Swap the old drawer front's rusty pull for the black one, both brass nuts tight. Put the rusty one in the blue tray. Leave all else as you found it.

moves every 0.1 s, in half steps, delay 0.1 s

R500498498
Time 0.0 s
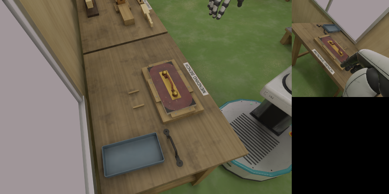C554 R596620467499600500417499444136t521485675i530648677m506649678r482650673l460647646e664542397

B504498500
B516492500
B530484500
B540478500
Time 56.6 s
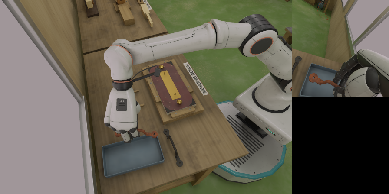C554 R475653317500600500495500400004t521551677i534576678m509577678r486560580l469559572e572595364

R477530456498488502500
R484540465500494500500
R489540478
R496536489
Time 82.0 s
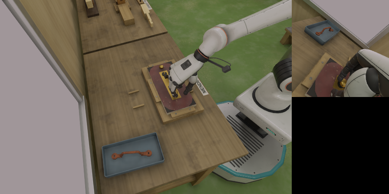C554 R529669376500600498405499469014t523542677i525593678m508562605r486557593l470555584e648558374

R439500547
R425504500i498486498l500500501
R451502464i499496499
R492500448i500499500
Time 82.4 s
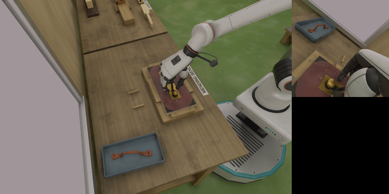C554 R517669382501600500405501470015t521541676i521592678m509562605r486557593l470555584e636558377

R514496441
R526498441t512505500i500501500
R556498467t520513500
R574498506t515518498
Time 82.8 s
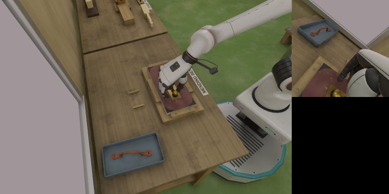C554 R521669372500600500405500470021t519535677i522592678m509562605r486557593l469555585e644558375

R553500537t502504500
R510500550t497499500
R485502554
R473502562t497498500
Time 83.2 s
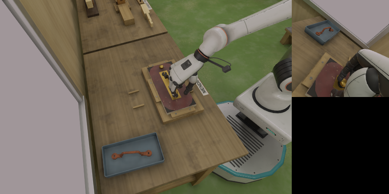C554 R529669376500600498405499469013t523543676i525593678m508562605r486557593l469555585e648558374

R439500549i495499500
R422504505i497486498
R449502463i499496499
R492500448i500499500
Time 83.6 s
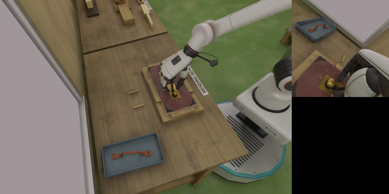C554 R517670382501600499405501470015t521541676i521592678m509562605r486557593l469555585e636558377

R516496442
R526500439t512505500
R554500466t520512500
R574498506t514517499
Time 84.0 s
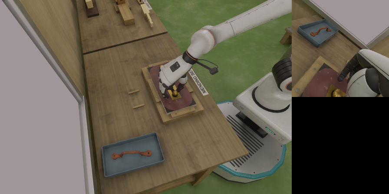C554 R521670371500600500405500470020t519535677i521592678m509562605r486557593l469555585e644558375

R553498537t501503500
R508498550t497499500
R485502556t495497500
R473502562
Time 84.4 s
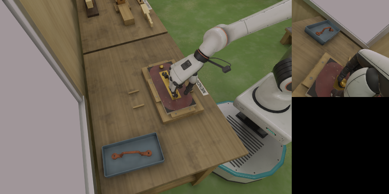C554 R529669376500600498405499469014t523542677i524593679m508562605r486557593l469555585e648558374

R439502547
R425504502i498486497
R449500463i500496499
R492498448i500499500
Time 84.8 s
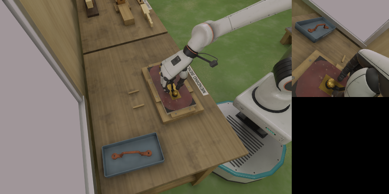C554 R517670382501600500405501470015t521540677i521592678m509562605r486557593l469555585e636558377

R516498442
R526500441t512506500
R554498466t520513500
R574498508t514518498
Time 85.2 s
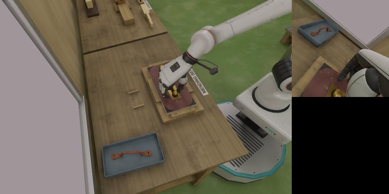C554 R520670373501600500405501470027t514529678i522592678m509562605r486557593l469555585e640558376

R551498537t502503500
R510500550t497499500
R485502554t495497501
R473502562t497498500i498499499
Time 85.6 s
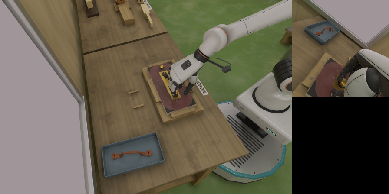C554 R529669376500600498405499469014t524542677i525593679m508562605r486557593l469555585e647558374

R439502547
R422504505i498487498
R449500463
R492498448i500499500
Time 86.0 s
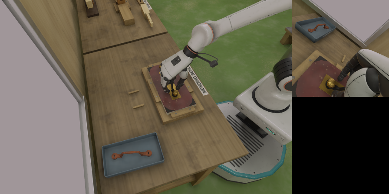C554 R518670383500600499405500470015t522541677i522593678m509562605r486557593l469555585e637558377

R516498442
R526500441t512506500
R554498466t520513500
R574498508t513517498i499500500
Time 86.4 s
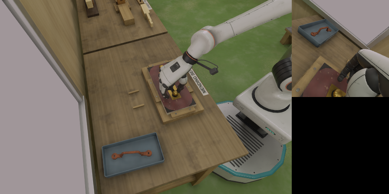C554 R521670371500600500405500470020t519536677i522592678m509562605r486557593l469555585e644558375

R551500537t501503500
R505500545t497499500
R469502527t496497500
R455500517t498498500
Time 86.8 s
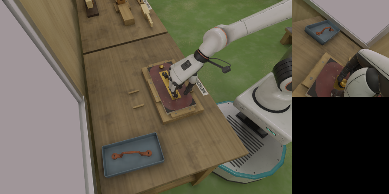C554 R528670376500600499405499470013t523542677i524591678m508562605r486557593l469555585e646558375

R465500512
hold
Rt499500500
hold
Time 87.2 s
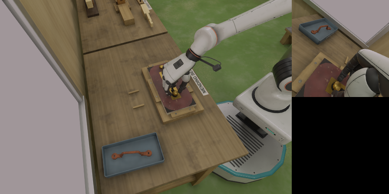C554 R523670378500600500405500470015t522541677i521592678m509562605r486557593l469555585e642558376

hold
hold
R524498504
R541498509
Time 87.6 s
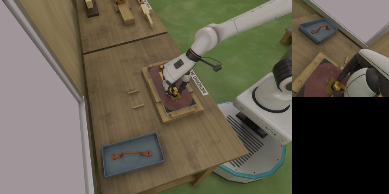C554 R523670378500600500405500470015t521541677i521592678m509562605r486557593l469555585e642558376

R526498527
R495502540i501489498
R454504521i502484497
R425502486i501487497
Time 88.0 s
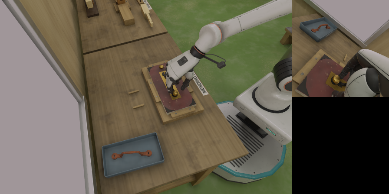C554 R525670384499600500404499470016t521541677i521595678m509562605r486557593l469555585e641558376

R450502461i500498500m500500501
R492500450i499502501
R516498442
R526500441t513507500
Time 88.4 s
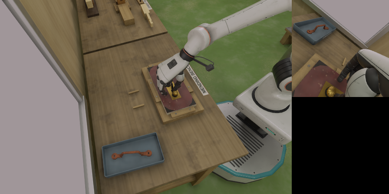C554 R517670377500600501405501470022t507533676i522591678m509562605r486557593l469555585e638558376

R554498466t520514500
R574498506t514518498
R553500537t502503500
R510500550t497498500
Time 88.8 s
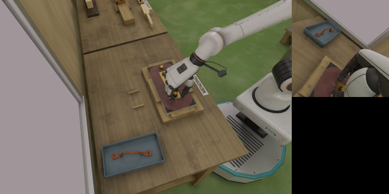C554 R529670373499600500405499470011t527544676i522592678m509562606r486557593l469555585e650558374

R485502556t495496500
R473502562i498500500
R437502548i495500499
R413504522
